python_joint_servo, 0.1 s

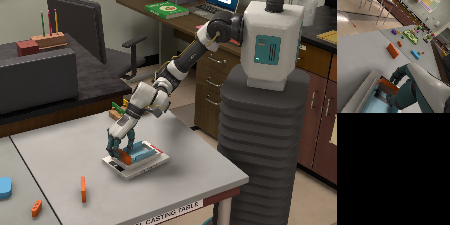R joints -5 41 117 13 -77 48, 425 -426 60, 4 -1 -100, 86 -51 4, 30, tips 15 25 124, 24 69 125, 7 69 125, -10 40 66, -21 40 59. Torso joints 381. Base. Camera 1820 201 1058, -83 -27 -48, -32 95 1
arm.servo_j([-0.083, 0.710, 2.036, 0.234, -1.350, 0.841])
arm.gripper.move(0.030)
arm.move_thumb(0.015, 0.025, 0.124)
arm.move_index(0.024, 0.069, 0.125)
arm.move_middle(0.007, 0.069, 0.125)
arm.move_ring(-0.010, 0.040, 0.066)
arm.move_little(-0.021, 0.040, 0.059)
torso.move(0.381)
base.move(0.000, 0.000, 0.000)

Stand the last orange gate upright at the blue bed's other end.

arm.servo_j([-0.070, 0.742, 2.063, 0.263, -1.383, 0.857])
arm.move_ring(-0.010, 0.041, 0.066)
arm.move_little(-0.021, 0.039, 0.060)
